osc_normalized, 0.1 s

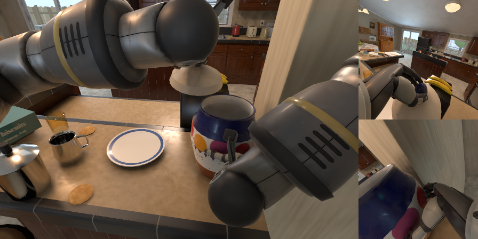R 469 -64 1217, 83 38 -41, 31 -92 -24, 81, tips 12 -22 97, 18 104 95, 3 98 100, -10 95 99, -24 92 83. L 545 34 1419, 71 -43 -56, -59 -80 -12, 22, tips 13 -21 104, 19 -55 105, 4 -55 105, -8 -36 47, -18 -35 43. Camera 127 12 1526, 83 12 -55, 15 -99 0

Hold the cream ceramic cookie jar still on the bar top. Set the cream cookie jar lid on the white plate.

[0.000, 0.000, 0.000, 0.000, 0.000, 0.000, -1.00, 0.000, 0.000, 0.000, 0.000, 0.000, 0.000, 0.000, 0.000, 0.000, 0.000, 0.000, 0.000, 0.000, 0.000, 0.000, 0.038, 0.135, -0.063, 0.021, -0.049, 0.064, 0.82, 0.000, 0.000, 0.000, 0.000, 0.000, 0.000, 0.000, 0.000, 0.000, 0.000, 0.000, 0.000, 0.000, 0.000, 0.000]
